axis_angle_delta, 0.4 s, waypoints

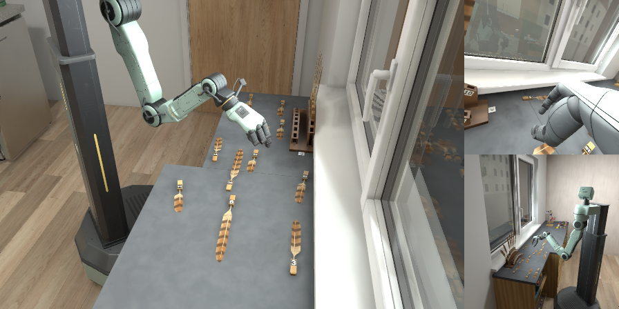R 379 -505 861, 37 -12 -92, 8 -98 16, 16, tips 20 31 148, 20 80 150, 8 52 89, -13 49 79. Base. Camera -317 -1499 1643, 41 71 -57, 87 -50 1

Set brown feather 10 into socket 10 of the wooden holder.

position: -7.6 -2.2 -1.9; rotation: -0.18 0.73 0.65 30.8; thumb: 0.0 0.0 0.0; index: 0.0 0.0 0.0; middle: 0.0 0.0 0.0
base: 0.0 0.0 0.0
